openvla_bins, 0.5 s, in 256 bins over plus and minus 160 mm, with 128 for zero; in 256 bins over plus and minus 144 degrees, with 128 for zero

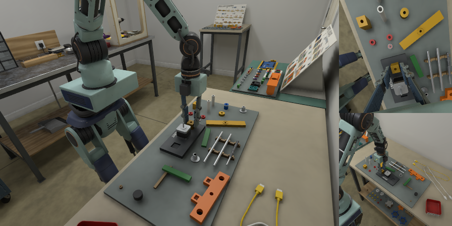R 83 27 726, 7 84 53, 84 24 -49, 32. Base. Camera 475, -7 -84 -53

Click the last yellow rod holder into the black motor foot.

127 113 120 128 128 128 74 128 128 128
